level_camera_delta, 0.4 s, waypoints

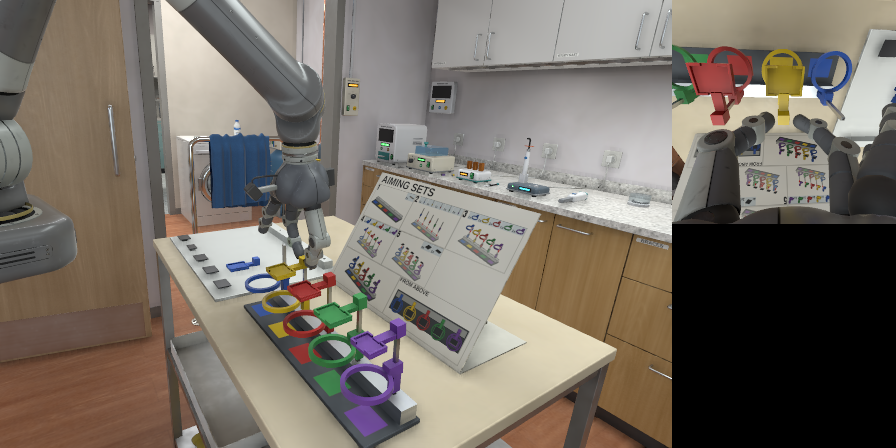R -46 272 705, 6 99 11, -53 -6 84, 24, tips 0 -25 176, 30 124 158, 0 23 178, -30 124 157. Base. Camera 431, 1 29 96, 100 -5 0

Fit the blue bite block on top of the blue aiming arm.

R486462527500500500501t500500500i500500500m500500500r500500500 B500500500
